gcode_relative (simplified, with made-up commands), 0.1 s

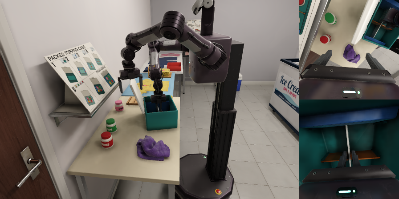R 355 -72 73, 0 0 -100, -100 -8 0, 16. L 520 142 341, 0 0 -100, -94 -34 0, 110. Base. Camera 397 1132 736, 2 -90 -43, -100 1 -5

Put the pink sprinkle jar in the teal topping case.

T1 G91 G1 X0.6 Y0.2 Z15.2
